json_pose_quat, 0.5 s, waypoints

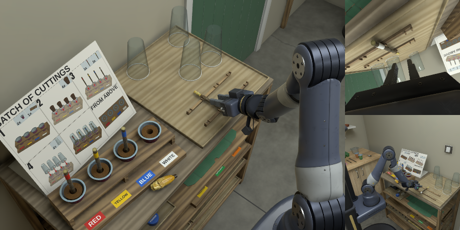R 536 -182 92, 85 2 -52, 7 99 15, 28. Base. Camera 29 550 1139, 43 -44 -79, -71 -71 1
{"arm": {"position": [0.536, -0.182, 0.092], "rotation": [0.485, 0.070, 0.870, 0.049], "gripper": 0.028}, "base": [0.000, 0.000, 0.000]}

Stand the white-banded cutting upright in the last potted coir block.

{"arm": {"position": [0.542, -0.211, 0.066], "rotation": [0.513, -0.035, 0.857, 0.024]}}
